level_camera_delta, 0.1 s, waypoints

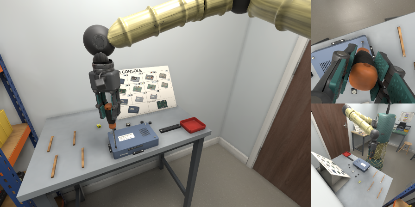R -160 254 445, 0 100 -1, -99 0 16, 31. Base. Camera 472, 0 44 90, 100 -1 0

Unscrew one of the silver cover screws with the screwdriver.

R500504501500469500491 B500500500
